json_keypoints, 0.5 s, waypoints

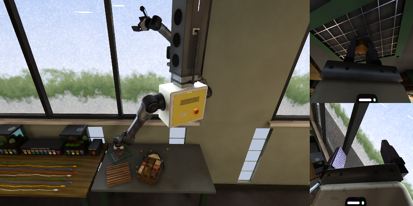R 400 175 1212, 90 44 -1, 36 -72 59, 94. L 405 436 20, 0 0 -100, -36 -93 0, 29. Base. Camera -836 609 1189, 81 -38 -44, -42 -91 0
{"right": {"points": [292.0, 122.1, 1213.3, 378.8, 216.3, 1177.9, 420.3, 134.4, 1245.5]}, "left": {"points": [405.3, 436.5, 139.7, 396.5, 413.6, 19.7, 413.9, 459.1, 19.7]}, "base": [0.0, 0.0, 0.000]}

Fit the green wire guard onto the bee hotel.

{"left": {"points": [400.9, 433.6, 197.8, 397.3, 424.2, 77.8, 404.4, 443.2, 77.8]}, "base": [0.0, -0.1, 0.000]}
